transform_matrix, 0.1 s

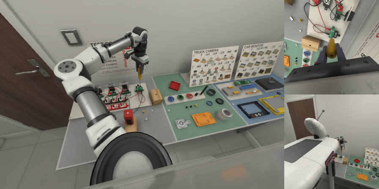R 777 -105 223, -1 3 -100, 84 54 1, 27. Base. Head -11 52. Camera 243 -15 654, 60 -12 -79, -20 -98 0
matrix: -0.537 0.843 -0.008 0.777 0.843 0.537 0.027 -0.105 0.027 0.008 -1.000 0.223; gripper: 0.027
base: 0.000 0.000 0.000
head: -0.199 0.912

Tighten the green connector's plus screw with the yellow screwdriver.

matrix: -0.824 0.566 -0.018 0.777 0.566 0.824 0.022 -0.101 0.027 0.008 -1.000 0.223; gripper: 0.000
head: -0.198 0.911
